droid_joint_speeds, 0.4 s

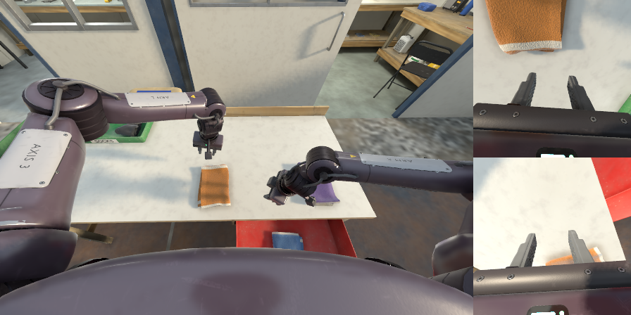R joints 78 57 -105 128 -54 -30 87, 385 -132 925, 29 21 -93, -87 47 -16, 48. L joints 95 18 -112 81 -76 -7 153, 555 130 954, 17 21 -96, 0 98 22, 47. Torso joints 809. Base. Head 0 54. Camera 129 -1 1509, 58 0 -81, 0 -100 0

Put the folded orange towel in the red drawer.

[-0.14, -0.20, 0.09, 0.00, -0.05, -0.17, 0.79, 0.56, -0.06, -0.09, 0.02, -0.06, 0.01, -0.01, 0.06, 0.57, 0.000, 0.000, 0.000, 0.000, 0.00, 0.00]
